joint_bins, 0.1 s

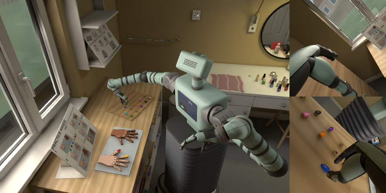R joints 11 72 -7 60 150 -139 -94, 287 -584 828, 4 2 -100, -56 83 -1, 12, tips 13 22 104, 13 57 105, 5 37 62. L joints -3 83 62 123 131 -90 37, 355 362 1250, 38 -18 -91, -82 38 -42, 81, tips 13 10 103, 18 -89 104, 3 -90 105. Torso joints 253. Base. Camera 783 802 1930, -37 -73 -58, -88 47 -3

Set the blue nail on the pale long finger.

125 127 133 127 128 131 125 39 128 128 129 128 129 128 128 128 129 128 128 128 128 128 128 128 255 128 128 128 128 128 128 128 128 128 128 128 128 128
